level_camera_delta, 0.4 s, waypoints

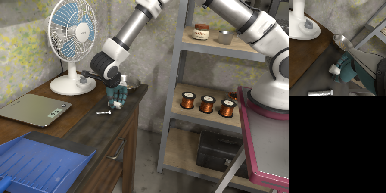R -91 470 782, 0 100 0, 29 0 96, 23, tips 16 29 124, 21 67 126, 4 66 125, -13 64 122. Camera 1250, 3 48 88, 100 -7 0

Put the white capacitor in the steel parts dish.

R500466504500500500484t500516495i499490497m500494498r500497499
